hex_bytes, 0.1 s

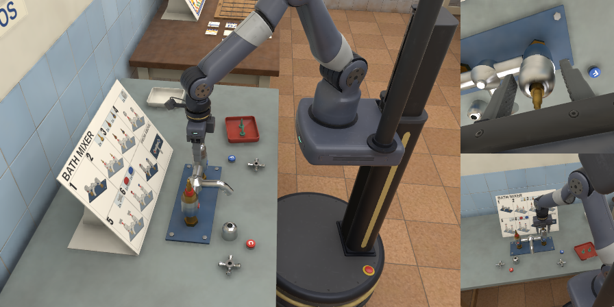R -73 783 901, 0 100 0, 10 0 100, 58. Base. Camera 1732, 1 66 75, 100 -2 0

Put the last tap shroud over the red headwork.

804801787800800800796800800800
